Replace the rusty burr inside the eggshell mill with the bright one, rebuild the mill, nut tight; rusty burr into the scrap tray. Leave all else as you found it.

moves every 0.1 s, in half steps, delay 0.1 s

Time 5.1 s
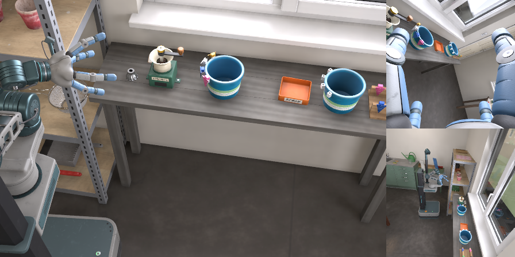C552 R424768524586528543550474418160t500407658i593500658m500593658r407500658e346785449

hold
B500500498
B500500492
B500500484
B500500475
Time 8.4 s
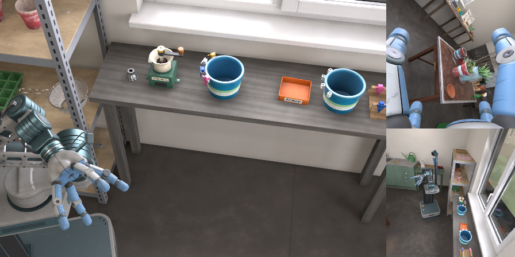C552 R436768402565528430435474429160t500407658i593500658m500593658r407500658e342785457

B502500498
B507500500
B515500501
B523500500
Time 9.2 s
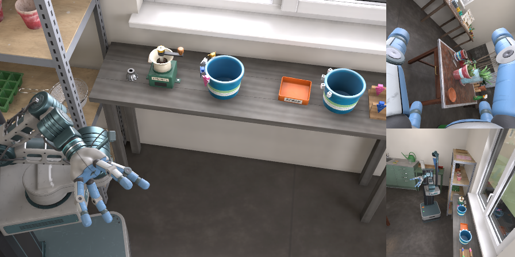C552 R452768405565528429434474430160t500407658i593500658m500593658r407500658e356785460

B557500499
B561500499
B564500499
B567500499
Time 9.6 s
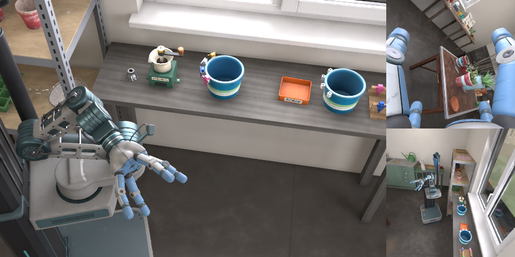C552 R478768410565528429434474430160t500407658i593500658m500593658r407500658e381785465

B569500499
B569500499
B568500499
B566500499
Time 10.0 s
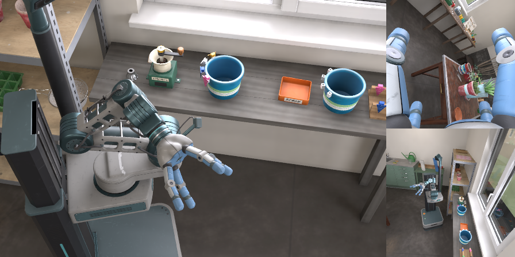C552 R508768416564528429434474430160t500407658i593500658m500593658r407500658e411785471

B564500500
B561500500
B556500499
B550500499
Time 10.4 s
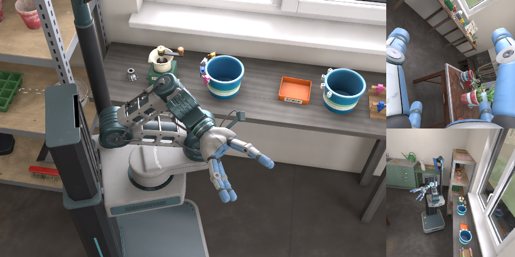C552 R535768422564528429434474430160t500407658i593500658m500593658r407500658e439785477

B544500500
B538500500
B530500500
B522500500
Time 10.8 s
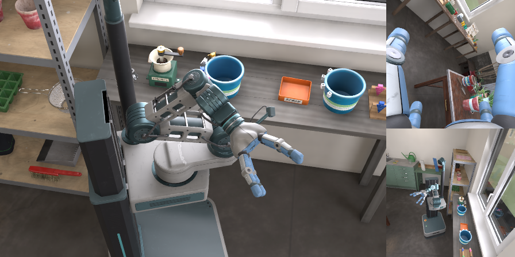C552 R554768425564528428434474430160t500407658i593500658m500593658r407500658e459785481

B514500500
B506500500
hold
hold
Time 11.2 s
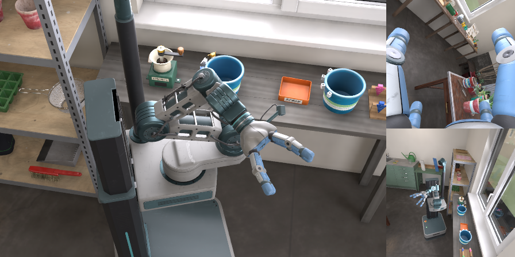C552 R558768426564528428434474430160t500407658i593500658m500593658r407500658e465785482

hold
hold
hold
R512502511503498502500t500502500i498500500m500498500r502500500
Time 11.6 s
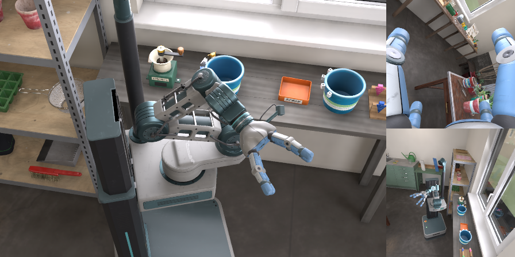C552 R558768426564528429434474430160t500407658i593500658m500593658r407500658e465785482

R528504526509494504500t500507503i489500504m500489504r511500504
R549506551517490507500t500504500i496500500m500496500r504500500
R566508573522484511500t500508502i488500503m500488503r512500503
R573510593527478514500t500519504i470500505m500470505r530500505
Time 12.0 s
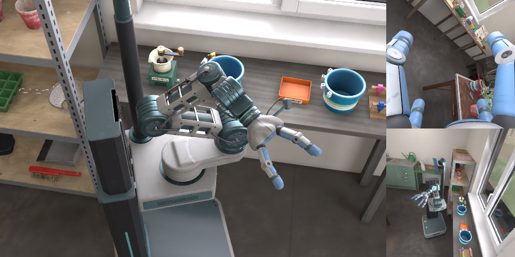C552 R566769434566537435438477425155t500412659i586500659m500587659r414500659e467779483

R573512603530476517500t500501498i500500498m500500498r500500498
R566512610530474517500t500495497m500508496
R559510615529472518500t500494496i513500495m500512495r488500495
R550510621529470521500t500501499i503500498m500503498r497500498
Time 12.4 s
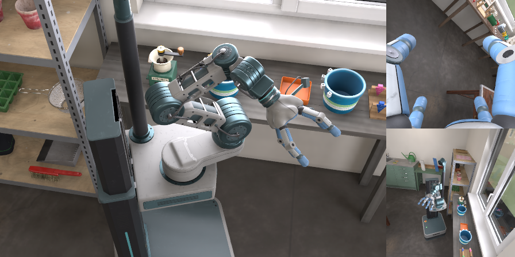C552 R580772457570556456455488412145t500416658i581500659m500581659r419500659e476764482

R542512625528468523500t500504500i498500499m500498499r502500499
R531512627525468523500t500505500i497500499m500497499r503500499
R523510628521468523500i496500500m500497500r504500500e555466486
R513512631518466516500t500504500i496500500m500496500r504500500e547480477
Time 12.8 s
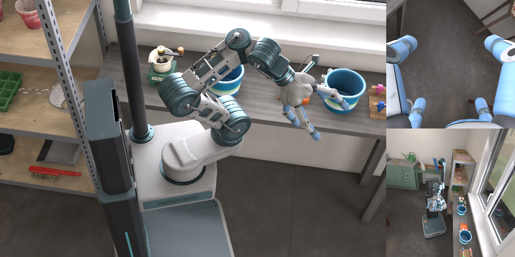C552 R588775484566574483476499403139t500421658i580500658m500580658r420500658e487754481

R503512631517466507500t500504500i495500500m500495500r505500500
R492512630516466505500t500504500
R484512630516466505500t500504500i496500500m500496500r505500500
R476512628515466506500t500504500i495500500m500496500r505500500
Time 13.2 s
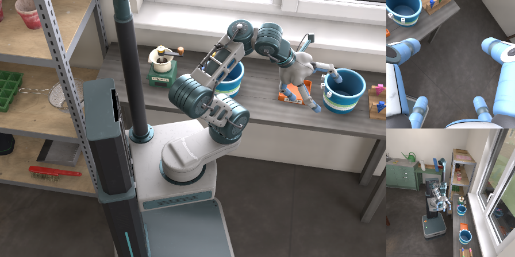C552 R588778513561579507499509400130t500426658i575500658m500575658r425500658e496751477

R467512627515466506500t500504500i495500500m500495500r505500500
R458512625514464508500t500504500i495500500m500496500r505500500
R452510621513464509500t500505500i495500500m500495500r505500500
R442510616512466511500t500505500i495500500m500495500r505500500
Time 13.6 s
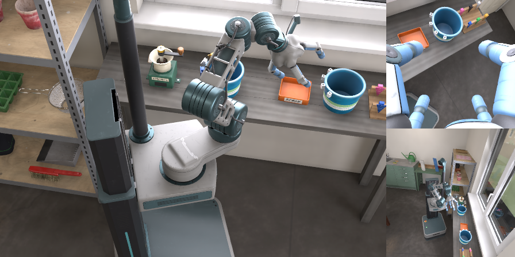C552 R581780540553580528522519404120t500431658i570500658m500570658r431500657e504750473

R433510615509466514500t500505500i495500500m500495500r505500500
R426510612504468518500t500505500i495500500m500495500r505500500
R421510605499468522500t500505500i495500500m500495500r505500500
R413508602495470524500t500504500i495500500m500495500r505500500
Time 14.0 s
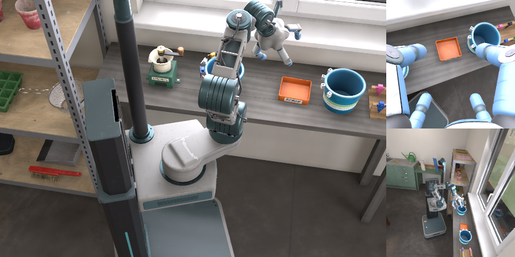C552 R566783565536584541540526412107t500438658i564500657m500564658r437500657e514746475

R409508594493470522500t500505500i495500500m500495500r505500500
R400510590491472519500t500504500i495500500m500495500r505500500
R394510584488474516500t500505500i495500500m500495500r505500500
R391508579487476515500t500504500i495500500m500495500r505500500
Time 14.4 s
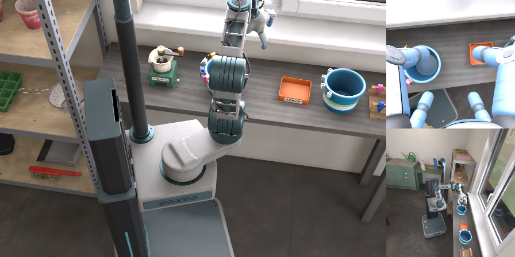C552 R548785582517590540551526418097t500443658i559500657m500559658r442500657e520741488

R388510572485478514500t500505500i495500500m500495500r505500500
R382510563485480511500i495500500m500495500r505500500
R376510558484482508500t500506499i490500499m500490499r510500499
R375510550482484507500t500518495i472500493m500472493r528500493
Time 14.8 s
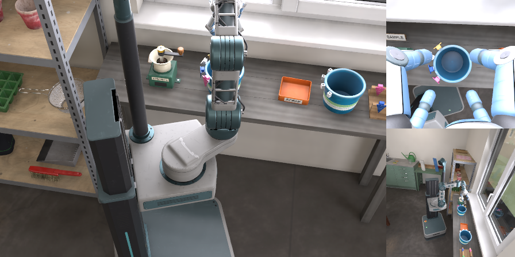C552 R521788599502596529562521425085t500449658i552500658m500553658r448500658e520739507

R374512544482488504500t500505500i495500500m500495500r505500500
R372514536482492501500t500506500i491500499m500491499r509500499
R368518528482496501500t500495503i509500503m500509503r490500503
R370530519481504499500t500496501
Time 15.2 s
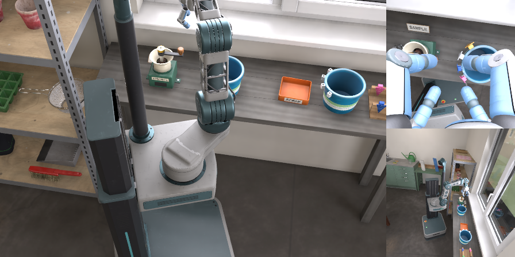C552 R493791607498599515568513428060t500459656i538500656m500538656r463500656e511740526

R377544512481510499500
R389564506485510497500
R413582501487508498500
R442582498
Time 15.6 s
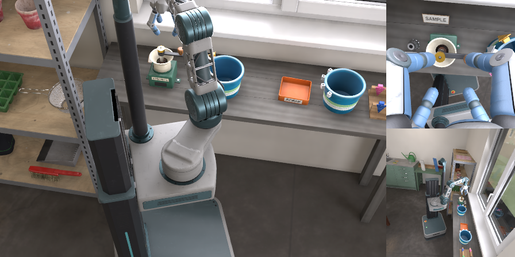C552 R471800609500600503564503423071t500454657i545500658m500545658r455500658e497743540

R467576498497502500500
R487558498
R498536499
R503516500
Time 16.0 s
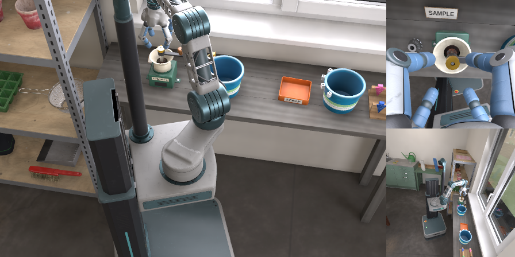C552 R462817608501600499562499422072t500454657i545500658m500545658r455500658e495746545

R501504498
hold
hold
hold
hold
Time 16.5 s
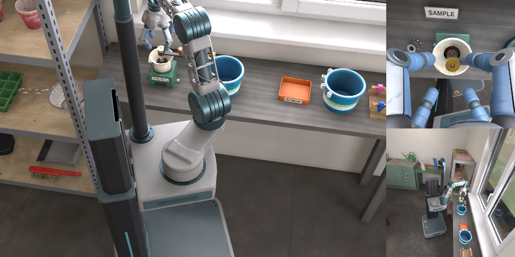C552 R462818608501600500562499422072t500454657i545500658m500545658r455500658e495746545

R505512504502494501500t500505500i495500500m500495500r505500500
R510524507502488501500
R508534506500484500500t500505500i495500500m500495500r505500500
R503540502500482500500t500505500i495500500m500495500r505500500
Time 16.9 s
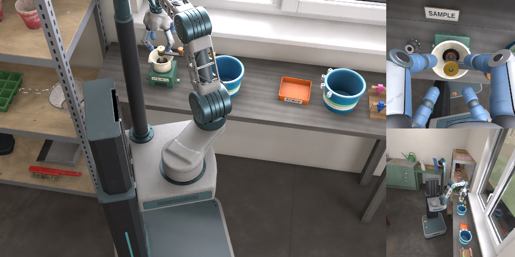C552 R463821609500600500566500425063t500459657i541500658m500541658r459500658e496746545

R500534500500488500500t500503500i495500499m500495499r505500499
R500522500t500512496i480500493m500480493r520500493
R500512500t500510500i490500500m500490500r510500500
R500508500t500510501i492500502m500492502r508500502
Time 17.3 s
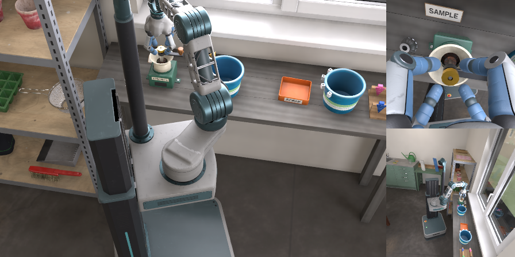C552 R463828609500600500572500430041t500468655i528500655m500529655r471500655e496747547

Rt500507502i495500503m500495503r505500503
Rt500511501i491500501m500490501r509500501
Rt500508497i488500495m500488495r512500495
Rt500518489i471500482m500471482r529500482
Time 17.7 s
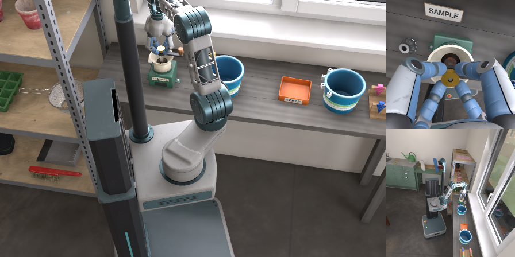C552 R463828610500600500571500430026t500478658i522500658m500523658r477500658e496748547

R500500500500496500500t500522485i465500476m500464475r536500475
R500498500500476500500t500523486i465500476m500464475r536500475
R500496500500452500500t500525484i462500471m500461470r540500470
R500496500500422500500t500520488i468500478m500467477r534500477
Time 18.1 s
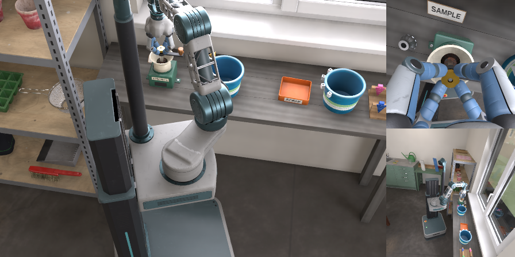C552 R463829609500600500579500439022t500479656i520500656m500521657r479500657e496748547

R500496500502398501500t500522487i466500476m500465475r535500475
R500496500502386501500t500525485i462500472m500461471r540500471
R500496500500382500500t500528482i458500467m500457466r543500466
R500496500500382500500t500529480i457500464m500456463r545500463
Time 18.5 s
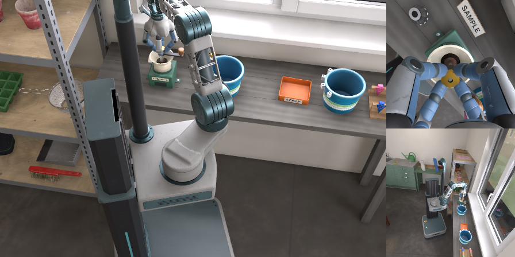C552 R463829610500600500600500509022t500479656i520500656m500521656r479500657e496748547

R501496498500384500500
R501496498500384500500t500529481
R501496498500382500500
R501496498499382502500
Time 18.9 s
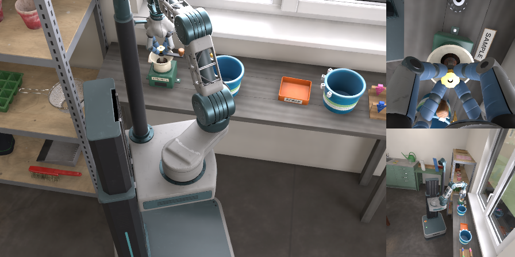C552 R463829609500600500558499581022t500480655i520500656m500521656r479500656e496749547

R501496498500384500500
R501496498500384500500
R501496498500384500500
R503496500498382499500
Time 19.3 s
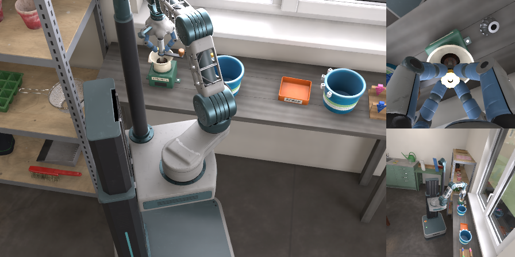C552 R463829609500600500476499597022t500480655i520500656m500521656r479500656e497749546

R503496500500382500500
R503496500500384500500
R502496501501384498500
R502496501501384498500
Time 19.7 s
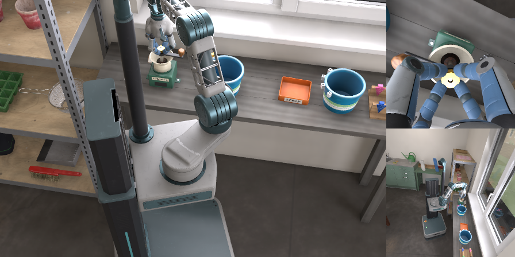C552 R463829609499600500411499545022t500480655i520500656m500521656r479500656e498750547

R502496501500384500500
R502496501500384500500
R502496501501382498500
R502496501501382498500
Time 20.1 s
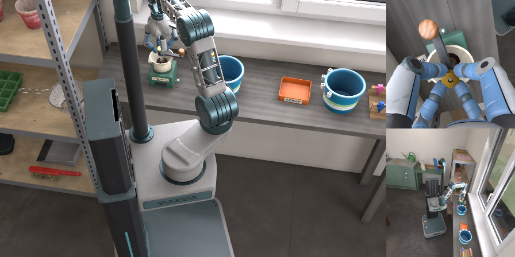C552 R463829609499600500408499462022t500480655i520500656m500521656r479500656e498750547

R502496501501384498500e501508498
R502496501500384500500t500528482
R500496500502384501500
R500496500502384501500
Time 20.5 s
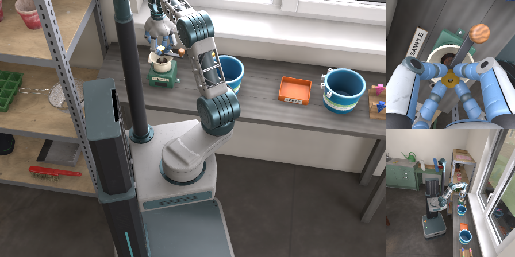C552 R463829609500600499469499405022t500480655i520500656m500521656r479500656e498752547

R500496500503390500500
R500496500501430498500
R500496500500474500500
hold
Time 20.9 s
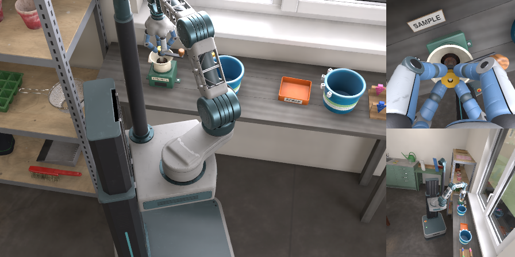C552 R463829609500600500531500405022t500480655i520500656m500521656r479500656e498752547

Rt500523486i462500471m500461470r540500470
Rt500519490i468500478m500467477r534500477
hold
R500494500t500519490
R500492500
hold
Rt500522487i463500473m499463472r538500472
Rt500525485i460500469m499459468r542500468
Rt500528482i456500463m500456463r545500462
Rt500515493i475500485m500474485r526500485
R500492500502504501500t500499500i501500500m500501500r499500500
R500492500502532501500t500498500i502500500m500502500r498500500
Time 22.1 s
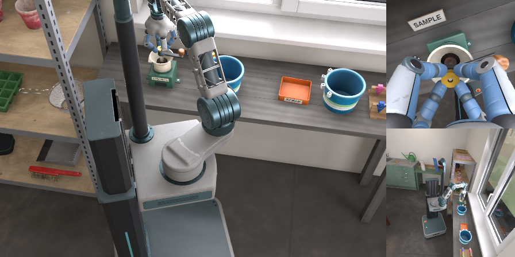C552 R463828609500600499531500405022t500479656i520500656m500521657r479500657e498752547

R498494499500578500500t500496500i504500500m500504500r496500500
R500498497498610499500t500491501i509500500m500508500r492500500
R501502498498620499500t500491501i511500500m500509500r492500500
R501502498500622500500i508500500m500506500
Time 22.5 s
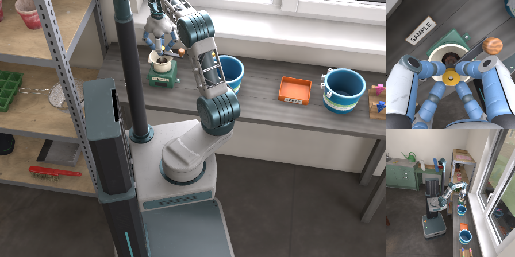C552 R463827610500600500482500402033t500474656i526500657m500526657r474500657e498751547

R501500498500622500500i503500500
R501500498500620500500
R500500500499620502500
R498500499499620502500e500502503
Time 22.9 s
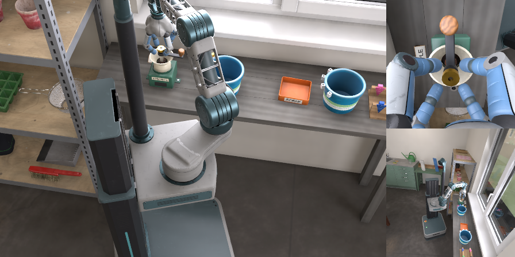C552 R463827609500600501412500452045t500468657i533500657m500532657r468500657e498750546

R500500500497622500500
R500500500498622499500t500500501i500500501
R500500500500620500500
R500500500500620500500
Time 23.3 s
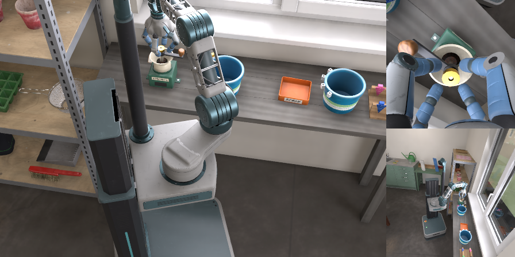C552 R463827609500600500408500539045t500468657i533500657m500532657r468500657e497750547

R501498498499622502500
R500498500500622500500
R500500500500620500500
R500500500500620500500
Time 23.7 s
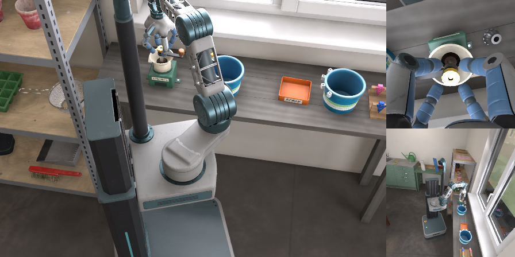C552 R463827609500600500472500596045t500468658i533500658m500532657r468500657e497749547

R500500500500620500500
R501500498500622500500e503502500
R501500498502622501500
R501500498502620501500
